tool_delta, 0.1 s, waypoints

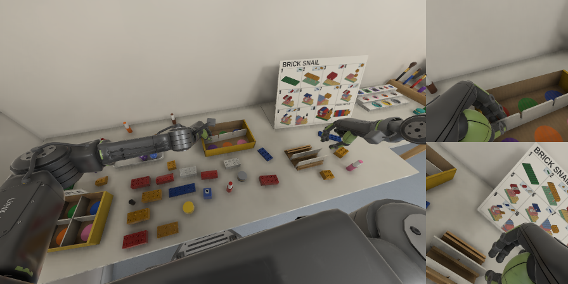R 431 413 329, -2 100 7, -25 -7 97, 18, tips 15 30 124, 24 64 126, 6 64 126, -10 40 66, -21 40 59. L -16 480 410, 49 86 17, 24 6 -97, 0, tips 15 -41 125, 23 -54 125, 6 -53 125, -10 -43 56, -22 -42 51. Base. Head -15 51. Camera 520, 0 78 63, 100 0 0

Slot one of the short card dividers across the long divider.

R496496512500500500499t500500500i500500500m500500500r500500500l499500500 L500500500499500501501t500486495i499506498m500509496r500500500l500500500 B500499500 E503499
